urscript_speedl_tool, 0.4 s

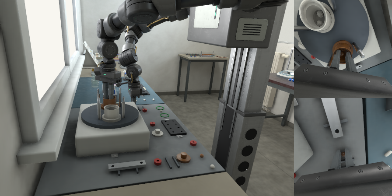R -61 438 1091, 0 100 0, -24 0 97, 13. L -160 302 863, 0 100 0, -86 0 52, 17. Base. Camera 454, 1 33 94, 100 -4 0

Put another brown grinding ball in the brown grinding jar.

speedl(in_tool([0.019, -0.028, -0.059, 0.00, 0.00, 0.12]), a=5) # right
rq_move(235) # right
speedl(in_tool([0.000, -0.019, -0.053, 0.00, 0.00, 0.04]), a=5) # left
rq_move(215) # left
set_base([0.000, 0.000, 0.000])
